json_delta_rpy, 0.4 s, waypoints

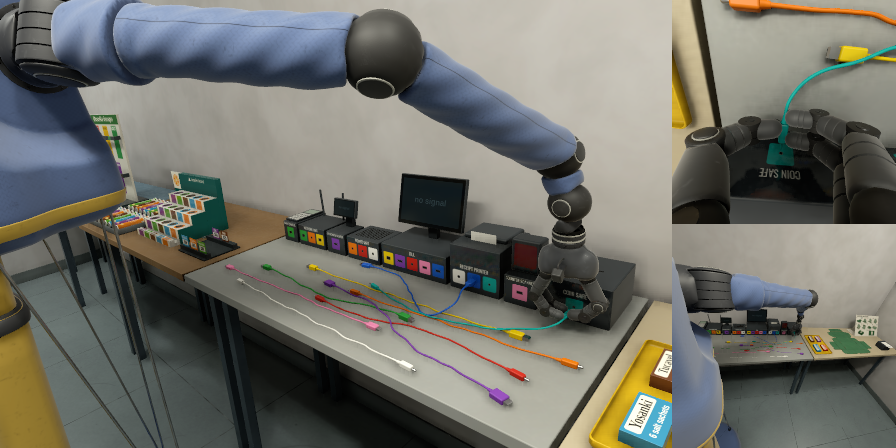R 603 -987 32, 10 -2 -100, 14 99 -1, 3, tips 0 -14 158, 15 11 158, -15 12 160. Base. Camera -368 -1119 570, 77 56 -31, 57 -82 -9

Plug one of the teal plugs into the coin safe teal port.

{"arm": {"position": {"x": 13.0, "y": -1.8, "z": 0.0}, "rotation": {"roll": -0.1, "pitch": 0.3, "yaw": 0.2}, "grip": 0.00, "thumb": {"thumb_x": 0.0, "thumb_y": 18.9, "thumb_z": -13.2}, "index": {"index_x": 0.0, "index_y": -13.2, "index_z": -7.5}, "middle": {"middle_x": 0.0, "middle_y": -18.0, "middle_z": -10.2}}}
